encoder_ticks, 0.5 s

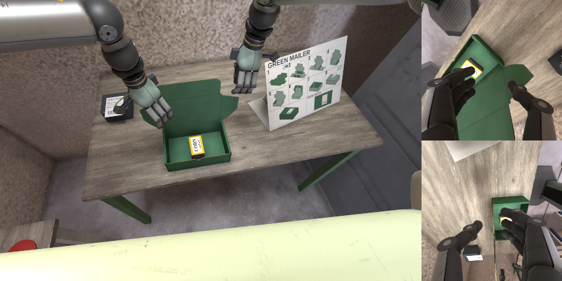R joints 111 22 -126 76 -60 32 -38, 632 -155 1061, -3 16 -99, -100 -9 2, 34, tips 0 -26 145, 23 25 146, 0 25 147, -23 25 146. L joints 105 31 -112 99 -68 11 23, 549 134 1035, 3 -10 -99, 72 69 -5, 59, tips 0 39 145, 23 -38 147, 0 -38 147, -23 -38 147. Torso joints 828. Base. Head -6 58. Camera 124 -6 1540, 52 -5 -85, -10 -100 0
3316,2299,610,2915,1370,2417,1610,34,0,-26,145,23,25,146,0,25,147,-23,25,146,3247,2399,772,3177,1273,2174,2305,59,0,39,145,23,-38,147,0,-38,147,-23,-38,147,828,0,0,2048,1983,2712

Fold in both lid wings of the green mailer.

3315,2299,610,2916,1370,2416,1611,34,0,-27,145,23,25,147,0,25,147,-23,25,146,3303,2432,692,3040,1316,2317,1700,40,0,30,145,23,-27,147,0,-27,147,-23,-26,147,828,0,0,2048,1981,2712
